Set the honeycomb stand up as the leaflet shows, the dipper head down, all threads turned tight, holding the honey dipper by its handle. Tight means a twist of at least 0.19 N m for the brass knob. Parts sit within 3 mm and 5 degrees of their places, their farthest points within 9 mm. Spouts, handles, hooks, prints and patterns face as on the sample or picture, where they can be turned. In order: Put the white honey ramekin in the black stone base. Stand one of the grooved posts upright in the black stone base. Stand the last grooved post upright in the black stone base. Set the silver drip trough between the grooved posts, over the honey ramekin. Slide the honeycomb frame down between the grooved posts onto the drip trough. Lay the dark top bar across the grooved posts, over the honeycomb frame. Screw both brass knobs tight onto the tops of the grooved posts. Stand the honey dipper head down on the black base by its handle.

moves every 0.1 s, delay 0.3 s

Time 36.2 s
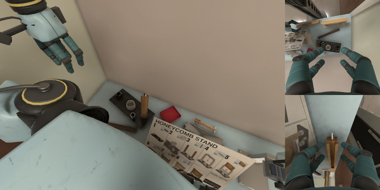C557 R515680249462591515464500407042t519471631i519529631m481529631r481471631e600597213 L445559321500600500417500556041t519529631i519471631m481471631r481529631e393532272

hold
Rt500505500i500495500m500495500r500505500
hold
Rt500505500m500494500r500506500
Rt500506500i500495500m500494500r500506500
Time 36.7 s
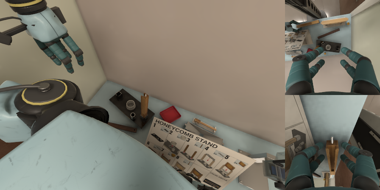C557 R515682249462591515464500407041t519471631i519529631m481528631r481472631e599598214 L445559321500600500417500556041t519529631i519471631m481471631r481529631e393532272

Ri500495500m500494500r500506500
Rt500506500i500495500m500494500r500506500
Rt500506500i500495500m500494500r500503500
Rt500506500i500494500m500499500r500500499
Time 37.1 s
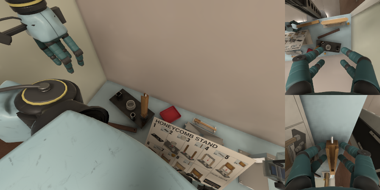C557 R515682249462591515464500407032t518477631i519525631m481522631r481478631e599598214 L445559321500600500417500556041t519529631i519471631m481471631r481529631e393532272

Rt500500499
Rt500508497i500490497m500487496r500512496
Rt500520491i500472487m500469485r500530486
Rt500530484i500459474m500457472r500543473
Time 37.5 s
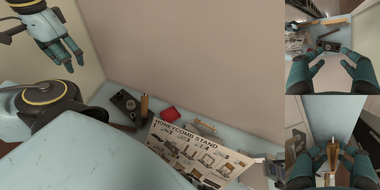C557 R515682249462591515464500407025t518481632i519522632m481521632r481479631e599598214 L445559321500600500417500556041t519529631i519471631m481471631r481529631e393532272

Rt500531482i500456470m500454467r500545469
Rr500544470
Rt500529484
hold
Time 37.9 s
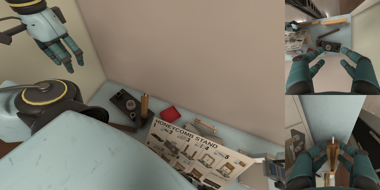C557 R515682249462591515464500407021t518483630i519520631m481519631r481482630e599598214 L446559321500600500417500556041t519529631i519471631m481471631r481529631e394532272

hold
R501492500
R502481500
R506462503t500527486i500459474m500457471r500541474
R511447507t500522490i500466481m500463479r500534481
R520438512i500465481m500462478r500535481
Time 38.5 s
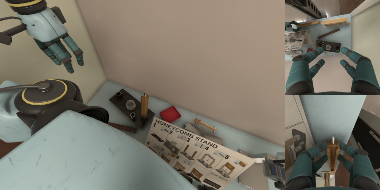C557 R516680249462592515464500407020t518483630i519520631m481519631r481482631e599597213 L445559321500600500417500556041t519529631i519471631m481471631r481529631e393532272

R527435516t500525487i500461476m500459473r500539476
R532436520t500528485i500458472m500456469r500542472
R534437522t500529484i500456470m500454467r500543470
R535437522
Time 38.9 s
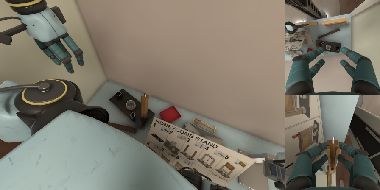C557 R521663252463592515463500407021t518483630i519520631m481519631r481482631e607587213 L445559321500600500417500556041t519529631i519471631m481471631r481529631e393532272

R536437521
R536436519
R535435518
R535434515
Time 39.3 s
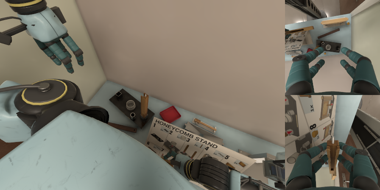C557 R532643259463592515463500407020t518483630i519520631m481519631r481482631e614571211 L445559321500600500417500556041t519529631i519471631m481471631r481529631e393532272

R533435513
R530441511
R525448510
R519461507
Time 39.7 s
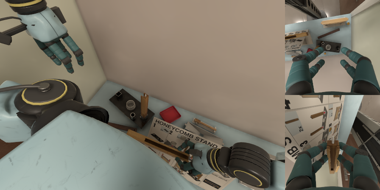C557 R543623265463592515463500407020t518483630i519520631m481519631r481482631e617558204 L445559321500600500417500556041t519529631i519471631m481471631r481529631e393532272

R513473505
R507485503
R503492501
hold
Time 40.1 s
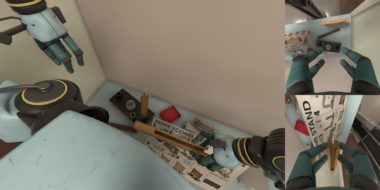C557 R550609268463592515464500407020t518483630i519520631m481519631r481482631e618552200 L445559321500600500417500556041t519529631i519471631m481471631r481529631e393532272

hold
hold
hold
R500500499501500501500 B500500505
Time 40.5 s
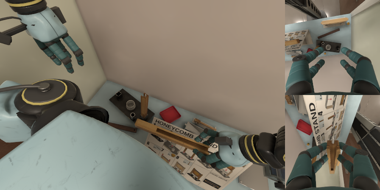C557 R551607268463592515464500407020t518483630i519520631m481519631r481482631e618551199 L445559321500600500417500556041t519529631i519471631m481471631r481529631e393532272

B499500513
B498500523
B498500531
B498501540
B497501548
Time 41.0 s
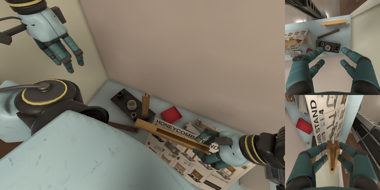C557 R551607268462591515464500407020t518483630i519520631m481519631r481482631e617551198 L445559321500600500417500556041t519529631i519471631m481471631r481529631e393532273

R499499499500500501500 B496501556
B496500562
B496500568
B495500573
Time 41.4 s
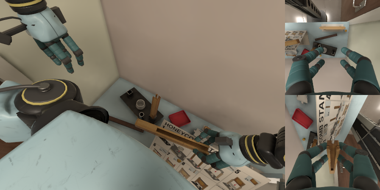C557 R551607268462591515464500407020t518483630i519520631m481519631r481482631e617551196 L445559321500600500417500556041t519529631i519471631m481471631r481529631e394532274

Rt500528485i500456469 B495501576
B495501579
B495501581
B495501582
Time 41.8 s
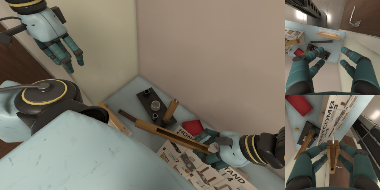C557 R551607268462591515464500407020t518483630i519520631m481519631r481482631e617551199 L445559321500600500417500556041t519529631i519471631m481471631r481529631e393532272

B495501581
B495500579
B495500576
B495500572
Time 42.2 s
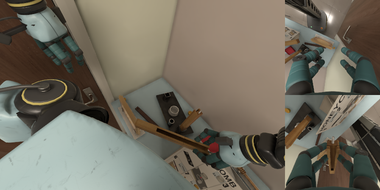C557 R551607268462591515464500407020t518483630i519520631m481519631r481482631e617551195 L445559321500600500417500556041t519529631i519471631m481471631r481529631e395532275

B496501568
B496501562
B496501556
B497500548
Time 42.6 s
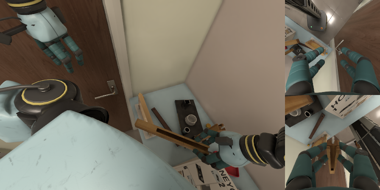C557 R551607268462591515464500407020t518483630i519520631m481519631r481482631e618551199 L445559321500600500417500556041t519529631i519471631m481471631r481529631e393532272

B498500540
B498500531
B498501523
B499500514
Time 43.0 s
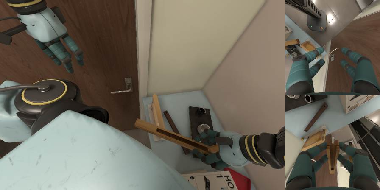C557 R551607268462591515464500407020t518483630i519520631m481519631r481482631e618551197 L446559321501600500417500556041t519529631i519471631m481471631r481529631e394532273

hold
hold
R501500499
hold
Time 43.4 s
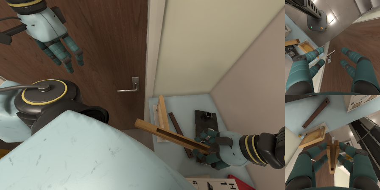C557 R551607268462591515464500407020t518483630i519520631m481519631r481482631e618551199 L446559321501600500417500556041t519529631i519471631m481471631r481529631e393532272

hold
hold
R499500499 L499501499
R500505499e500506500 L500505499e500506500
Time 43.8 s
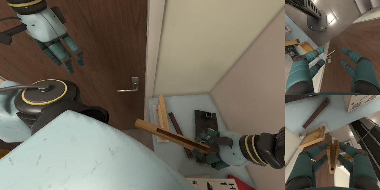C557 R551607268462591515464500407020t518483630i519520631m481519631r481482631e617551199 L445559321500600500417500556041t519529631i519471631m481471631r481529631e393532272

R500513499e500514500 L500513498e500514500
R500523499e500522500 L500523498e500522499
R500530499t500528486m500454466e500528500 L500531498e499528498
R500531498e500529500 L500531499e500528499
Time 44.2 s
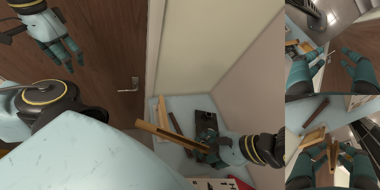C557 R551607268462591515464500407020t518483630i519520631m481519631r481482631e618551199 L446559321500600500417500556041t519529631i519471631m481471631r481529631e393532272

R500530498e500530499 L500530499e500529499
R500529498e500530499 L499529499e500529500
R500527499e500528500 L499527499e500528500
R500524499e500527500 L500525499e500527501
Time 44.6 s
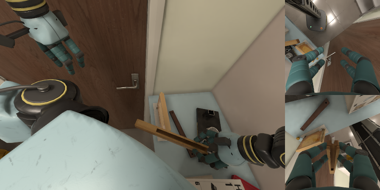C557 R551609268462591515464500407020t518483630i519519631m481519631r481482631e618551199 L446561320500600500417500556041t519529631i519471631m481471631r481529631e393532272

R499519499e500523500 L500519499e501524502
Re500516499 Le500516502
hold
hold
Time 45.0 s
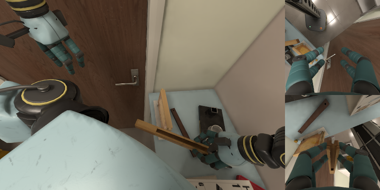C557 R551608268462591515464500407020t518483630i519519631m481519631r481482631e618552199 L445560321500600500417500556041t519529631i519471631m481471631r481529631e393532272

hold
hold
R501499500500503500500
R502499501500507499500
R504498503499513497500
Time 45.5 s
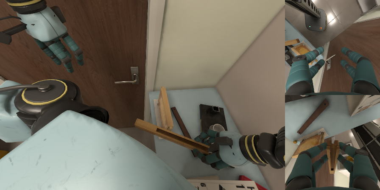C557 R551607268462591515464500407020t518483630i519519631m481519631r481482631e618551199 L445559321500600500417500556041t519529631i519471631m481471631r481529631e393532272

R505497504498518496500
R506496505497522495500
R506496506496524495500
R507496507496525495500
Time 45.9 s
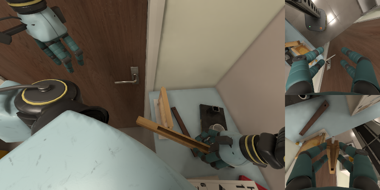C557 R552607269464592517458500409020t518483630i519519631m481519631r481482631e618551199 L445559321500600500417500556041t519529631i519471631m481471631r481529631e393532272

R507496507496525495500
R507495507495525495500
R507495508495525495500e498487518
R507495508494525496500
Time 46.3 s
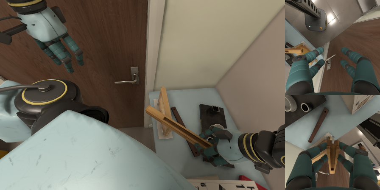C557 R554606272476595521434500425020t518483630i519519631m481519631r481482631e617549203 L445559321500600500417500556041t519529631i519471631m481471631r481529631e393532272

R508495508494525496500
R508495508494525496500
R507495507494525497500 L500500498
R507495508494525497500
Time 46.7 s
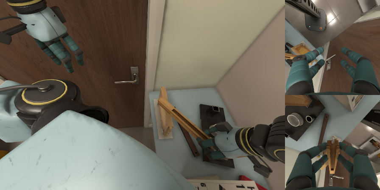C557 R557604274487597519416499446020t518483630i519519631m481519631r481482631e617545209 L445559321500600500417500556041t519529631i519471631m481471631r481529631e393532272

R507495508494525498500
R508495508494525498500
R507495508493524499500
R507494508493524500500
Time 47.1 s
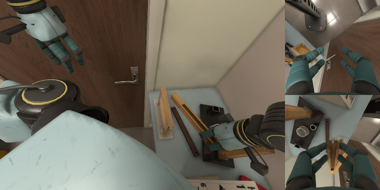C557 R559603277494599515405500468020t518483630i519519631m481519631r481482631e616543214 L446559321500600500417500556041t519529631i519471631m481471631r481529631e393532272

R508494508493525500500
R508494507493525500500
R507494507493525501500t500527487i500456468m500454465r500543471e495492511
R507494507493525501500e495494511
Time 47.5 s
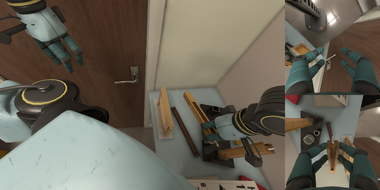C557 R562602280499600507400499498020t518483630i519519631m481519631r481482631e614541220 L446559320500600500417500556041t519529631i519471631m481471631r481529631e393532272

R507494508493525502500e496494509
R507494508493524502500
R508494507494524503500
R507494507494524503500
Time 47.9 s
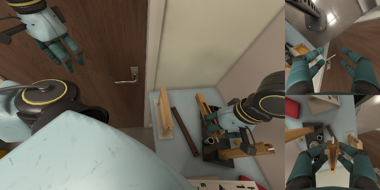C557 R565600282499600498403500526020t518482630i519519630m481519631r481482631e612539224 L445559320500600500417500556041t519529631i519471631m481471631r481529631e393532272

R507494507494525504500
R507494507494525504500
R507493507494525505500
R507493507495524505500
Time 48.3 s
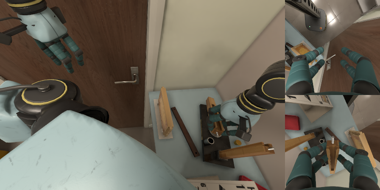C557 R567599285494599491414500551020t518482630i519519630m481519631r481482631e611539226 L445559320500600500417500556041t519529631i519471631m481471631r481529631e393532272

R506493506495524506500
R506493506495524506500
R506493506495525507500e501501498
R507493506496525507500e502500495
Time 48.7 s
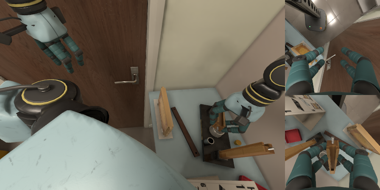C557 R569597288485598487431500573020t518482630i519519630m481519631r481482631e611540226 L445559320500600500417500556041t519529631i519471631m481471631r481529631e393532272

R506493506496525507500e502500495
R506492506497524508500e503501493
R506492506498524508500
R506492505498524508500
